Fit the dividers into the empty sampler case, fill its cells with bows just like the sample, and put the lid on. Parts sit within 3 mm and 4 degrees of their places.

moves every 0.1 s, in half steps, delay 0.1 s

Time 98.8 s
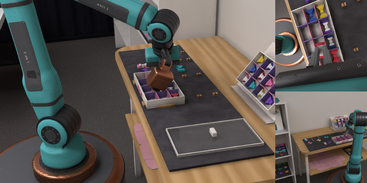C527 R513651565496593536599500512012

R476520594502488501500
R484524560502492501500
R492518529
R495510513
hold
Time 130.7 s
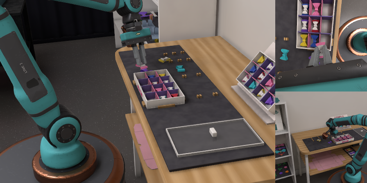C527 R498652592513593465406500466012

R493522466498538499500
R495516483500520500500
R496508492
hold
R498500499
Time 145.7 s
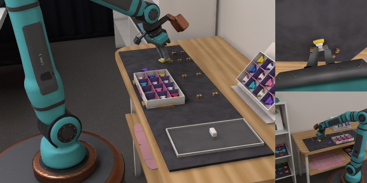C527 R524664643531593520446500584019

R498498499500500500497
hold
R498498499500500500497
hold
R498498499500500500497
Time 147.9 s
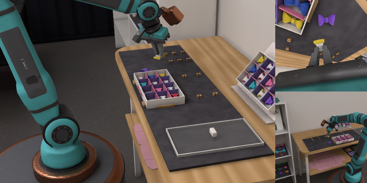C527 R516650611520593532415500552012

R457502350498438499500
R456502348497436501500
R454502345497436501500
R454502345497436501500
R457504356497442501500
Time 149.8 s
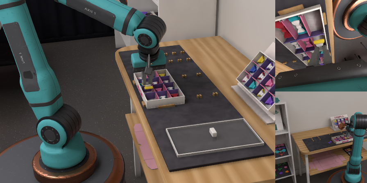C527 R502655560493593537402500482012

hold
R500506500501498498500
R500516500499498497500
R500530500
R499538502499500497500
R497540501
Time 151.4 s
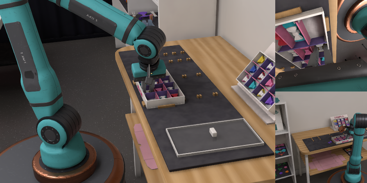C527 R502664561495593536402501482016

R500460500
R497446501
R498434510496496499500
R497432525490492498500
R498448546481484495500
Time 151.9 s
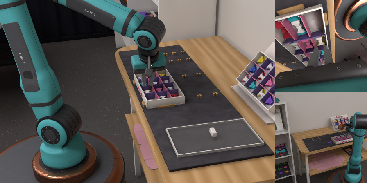C527 R502655561495593536402501481016

R497470567470478493509
R498490580466474490500
R500500587464472489500
R500506587464472487500
R502508588465470485500
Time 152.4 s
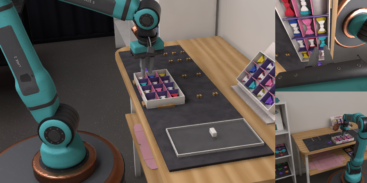C527 R502651576496599512406500465025

R501508590466470483500
R503508591466470481500
R502508592468470482500
R502508592469470480500
R504508595468470478500
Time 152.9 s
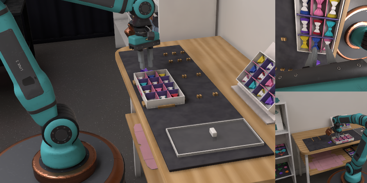C527 R503653593507599489415500447025

R504510593470470476500
R504514589472472477500
R505520574477476481500
R502524552486484486500
R500520528492490493500
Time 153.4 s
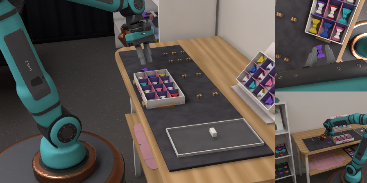C527 R504656609524593473426500433025

R500514513
hold
hold
hold
hold
R498512499
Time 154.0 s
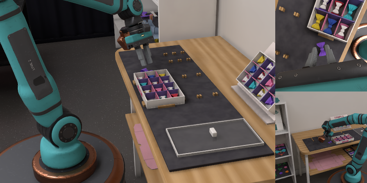C527 R504658611525593473427500431025

R498524499
R500534500
R500536500
R499526502
R497516501
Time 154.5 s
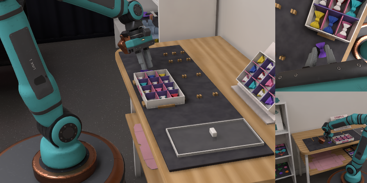C527 R504664611525593473427500431025

hold
R498502499
R498500499
R498500499500500500497
hold
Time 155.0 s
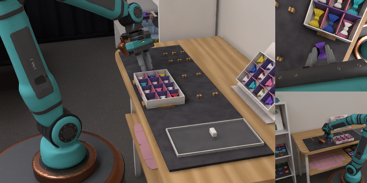C527 R504665611525593473427500431022

R498498499501500498497
hold
R498498499500500500497
R498498499500500500500
R500498500500500500497
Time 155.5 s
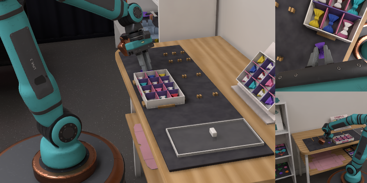C527 R504665610526593473427500431016

hold
R497498501500500500497
R497498501
hold
hold
hold
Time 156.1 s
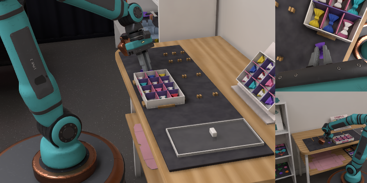C527 R504665611525593473427500431012

hold
R498488499
R498478499
R498460499
R499446497
R499432485500504500500
R499426468500508500500
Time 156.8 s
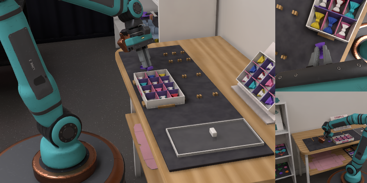C527 R504658610525593473427500431012

R499442432500518500500
R501464398500526500500
R501484362498534499500
R500496342498538499500
R500500332498540499500
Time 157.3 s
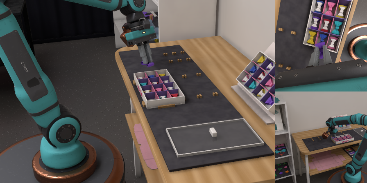C527 R505651591520593469417500444012

R500502332498542499500
R500502332498542499500
R499502334498542499500
R498504342496540499500
R499508357496536499500
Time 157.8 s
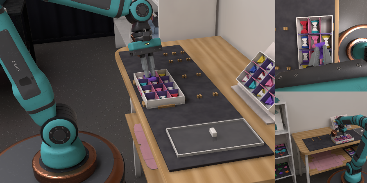C527 R505651562512593466406500466012

R499514387496528499500
R499522421498520499500
R499522455
hold
R498508493
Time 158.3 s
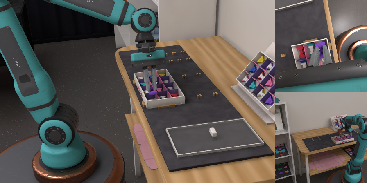C527 R505655543507593464402500482012

hold
hold
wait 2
R498506499498502499500
R496516499
R496530499
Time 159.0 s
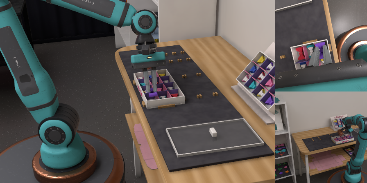C527 R505656543507593463402500483012

R496538501
R497540501
R497534501
R499522502
hold
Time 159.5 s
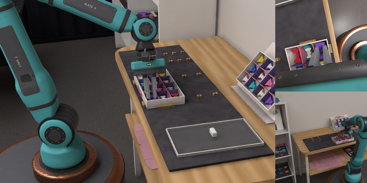C527 R505663543507592463401500483012

hold
hold
R498498499
hold
R498498499500500500504
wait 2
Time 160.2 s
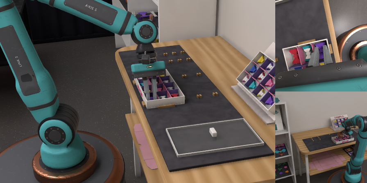C527 R505664543507593463401500483016

R497488501
R497478501
R497460501
R501446498
R505432491
R516428480504500501500
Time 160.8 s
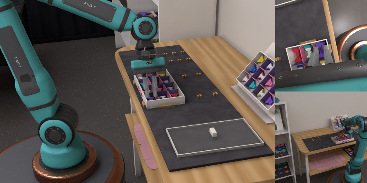C527 R505659543507593463401500483016

R531444456508502503500
R550464433514502503514
R570488406518502502500
R583500390522500504500
R591506378522500504500
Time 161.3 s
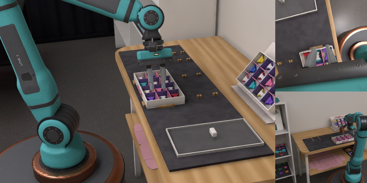C527 R513650533505595470401500484030

R593508372522502504500
R595510369522502504500
R595510369525502503500
R596508371525502503500
R592508376523500502500
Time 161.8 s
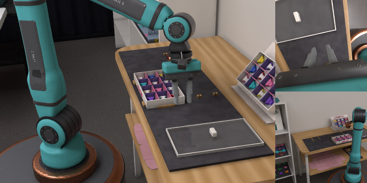C527 R532652508502599486401500484030

R584512388520500503500
R568516406516500502500
R547522434512500502500
R529522462
R513516481
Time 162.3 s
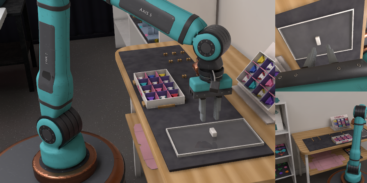C527 R547655489500600500401500484030

hold
hold
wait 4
R499496504
hold
hold
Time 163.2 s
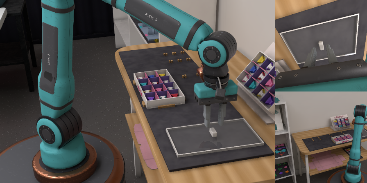C527 R548657487500600500401500484030

R497512503
R497526501
R497538501
R497540501
R499530502
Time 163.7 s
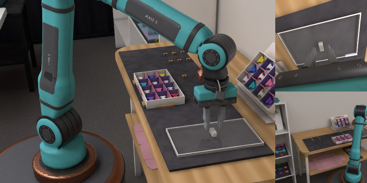C527 R548661487500600500401500484030

R499518502
hold
hold
hold
R497498501500500500470
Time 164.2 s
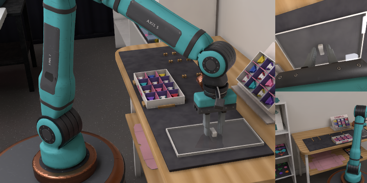C527 R548664487500600500401500484030

hold
hold
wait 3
R499488502
R499476502
R499458502
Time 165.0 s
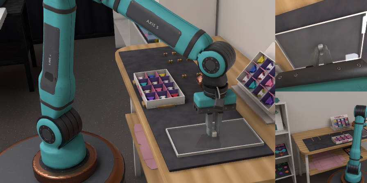C527 R548664487500600500401500484013

R499444504501502498500
R493430512501508498500
R487426529500516500500
R472440558500530500500
R461462588500546500500
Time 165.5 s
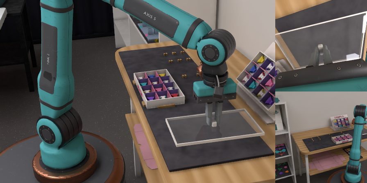C527 R547654489500600500401500488013

R447482617500562500500
R436494641500574500500
R430498656500582500500
R426500662500586500500
R425500664501588498500
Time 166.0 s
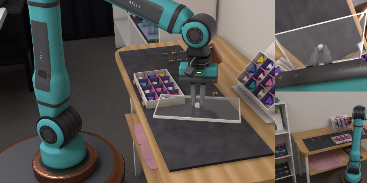C527 R536650513500600499406500533013

R425500664501588498500
R425500664503588499500
R426502662503588499500
R427502659503586499500
R431502649503582499500
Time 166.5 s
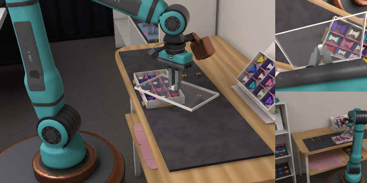C527 R522651545500600499440501580013

R439504631502570501500
R450510607502558501500
R466518575502540501500
R478522547502526501500
R489518524
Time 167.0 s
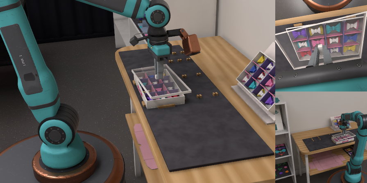C527 R512653567500600499478500598013

hold
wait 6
R498498499
hold
hold
R498500499
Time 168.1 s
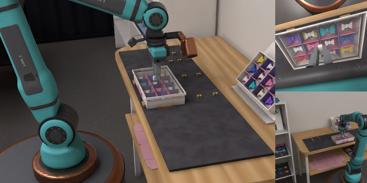C527 R511655569500600500482500598013

R497504501
R497508501
R497512501
R497512501
R499512502
R498510499
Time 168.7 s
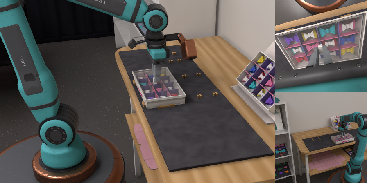C527 R511657569500600500482500598013

hold
R498502499
hold
hold
R498498499
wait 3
R497498501500500500513
hold
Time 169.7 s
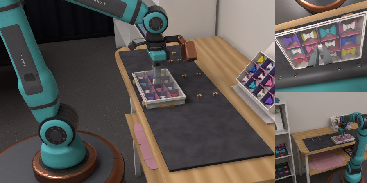C527 R511658569500600500482500598013

hold
hold
R500496500
R500488500
R500472500
R498446499
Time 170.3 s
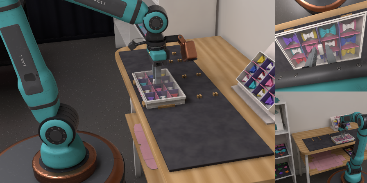C527 R511658569500600500482500598026

R497418501
R497388501
R499372502
R500374500
R498388499
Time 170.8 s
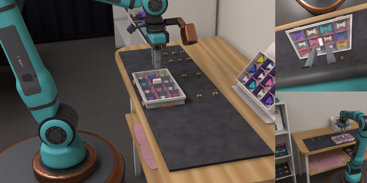C527 R511638569500600500482500598026

R498416499
R498442499
hold
hold
R497494501
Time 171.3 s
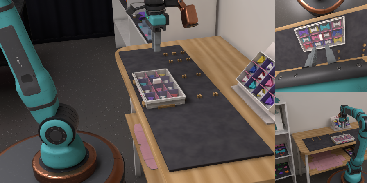C527 R511626569500600500482500598026

hold
hold
hold
hold
hold
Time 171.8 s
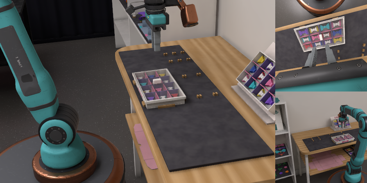C527 R511626569500600500482500598026

hold
hold
hold
hold
hold
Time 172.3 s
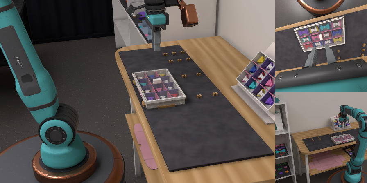C527 R511626569500600500482500598026

done
